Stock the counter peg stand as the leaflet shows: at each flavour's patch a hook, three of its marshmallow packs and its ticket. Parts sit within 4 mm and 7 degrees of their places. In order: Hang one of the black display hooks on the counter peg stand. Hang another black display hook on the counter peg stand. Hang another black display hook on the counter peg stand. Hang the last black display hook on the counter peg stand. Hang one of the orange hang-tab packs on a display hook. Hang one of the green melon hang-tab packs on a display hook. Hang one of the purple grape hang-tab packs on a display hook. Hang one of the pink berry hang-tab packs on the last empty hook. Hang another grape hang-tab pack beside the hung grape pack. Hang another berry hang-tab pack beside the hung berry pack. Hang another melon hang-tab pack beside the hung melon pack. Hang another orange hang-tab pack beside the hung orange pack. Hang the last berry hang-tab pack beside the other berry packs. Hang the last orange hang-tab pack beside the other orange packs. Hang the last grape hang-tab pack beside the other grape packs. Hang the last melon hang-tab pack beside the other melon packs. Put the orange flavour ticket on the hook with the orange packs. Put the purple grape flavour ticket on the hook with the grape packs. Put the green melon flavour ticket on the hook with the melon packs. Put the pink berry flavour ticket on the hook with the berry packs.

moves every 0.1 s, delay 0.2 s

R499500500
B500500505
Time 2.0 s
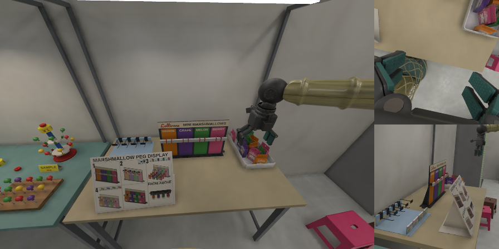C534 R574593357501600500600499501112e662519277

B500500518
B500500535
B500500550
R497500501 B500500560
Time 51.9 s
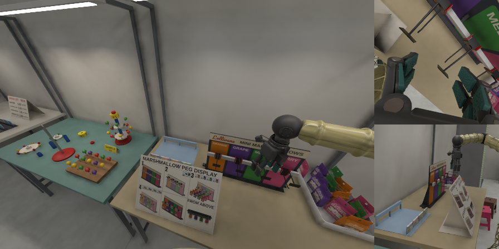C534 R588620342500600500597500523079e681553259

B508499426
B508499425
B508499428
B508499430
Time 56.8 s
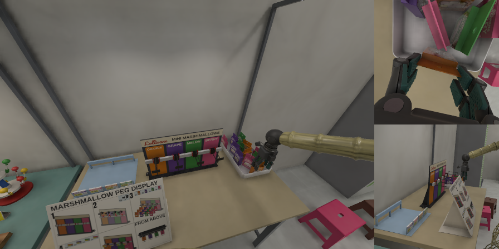C534 R616663380500600500599500513069e673556285

R499488499
R499475500
R499461500
R499451500e503490487
R499454500e503494489
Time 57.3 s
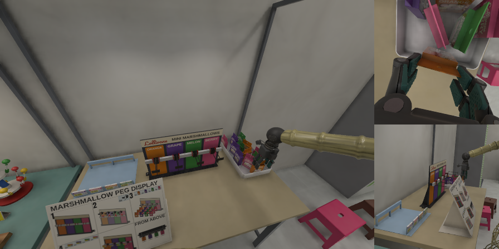C534 R616656380500600500599500513069e673553282

R498463499
R492473497
R482479494499499500500
R468483489
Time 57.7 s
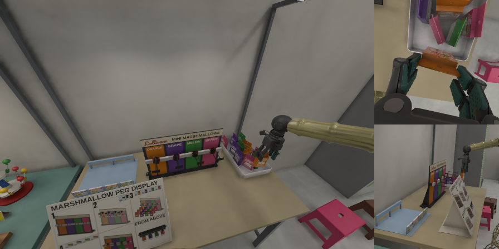C534 R616638380500600500599500513069e674551278

R456485485498499499500
R450488482e488484517
R448490481497499500500e487485519
R449492481497499500500e485484521
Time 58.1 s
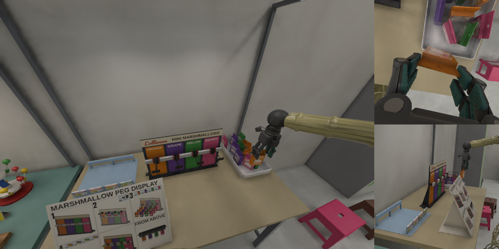C534 R601631374501600498599499514069e670544283

R448492481497499500500e482481523
R448493482497499500500e480481525
R447493481497499500500e478480526
R448493481498499500500e476480526
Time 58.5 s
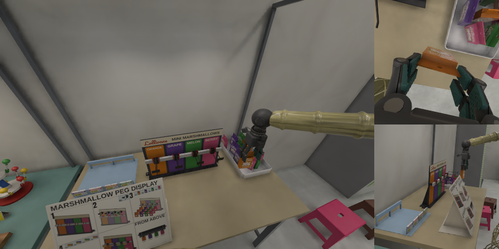C534 R578627366502600495599499516069e663536293

R448493481498499501500e473481527
R448493482497499501500e471481528
R447493483497499500500e467481530
R447492486497498500500e463482531
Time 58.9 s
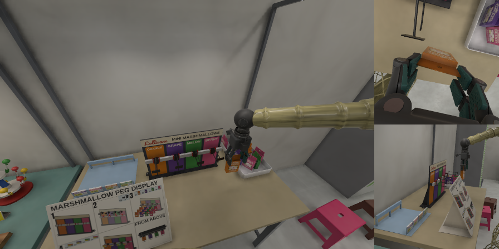C534 R556625358502600492599499517069e651527305

R446491490497499500500e461483531
R445491492497499501500e458484531
R446491492498499501500e456485528
R446491492498499500500e455486527
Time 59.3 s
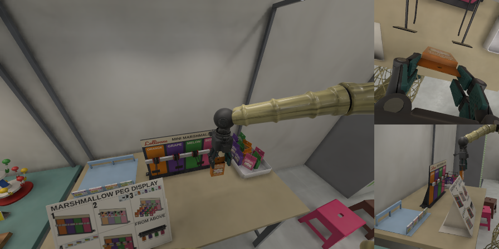C534 R533621352504599488598499519069e633519318

R445491492497499500500e453489527
R445491493497499500500e453491525
R446492493498499500500e453492522
R445492493498499501500e452493520
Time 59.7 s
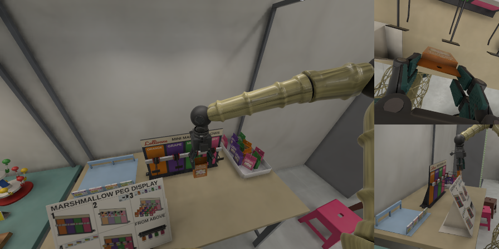C534 R510617348505599484598499521069e612513329

R445492492498499501500e452495518
R445493492498499500500e451496517
R446494493e451498515
R449497493499500501500e454499512
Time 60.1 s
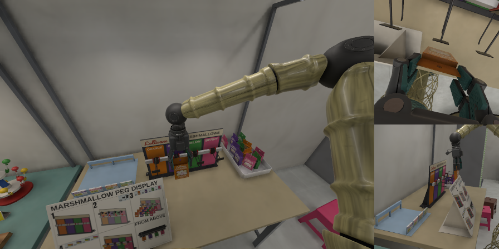C534 R487614345506598481597499522069e591510337

R456500494e459500509
R469503496e471502507
R480506497e481504506
R491505499
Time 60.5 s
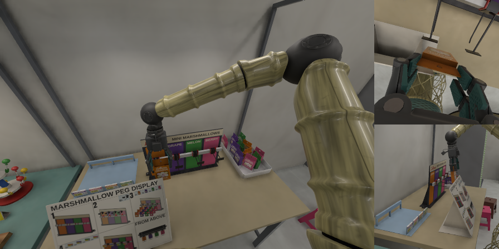C534 R466613342506598480597499523069e573509342

hold
R500499500
hold
R499501500
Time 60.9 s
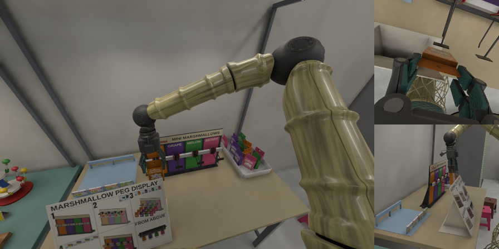C534 R463615341505598480597499523069e571510342

R499505499503499501500
R499510498506499502500
R500516497506499502500
R500523497505499501500e494502502
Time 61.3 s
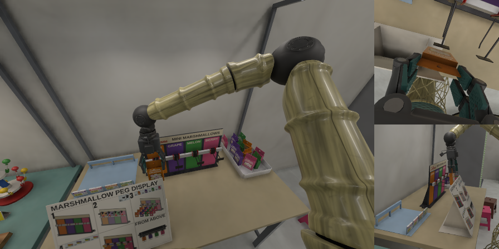C534 R462616341504598483597500524069e570509342

R500529498e492508506
R501533498e491512508
R501534498501500500500e490513509
R500532500502500501500e489512508
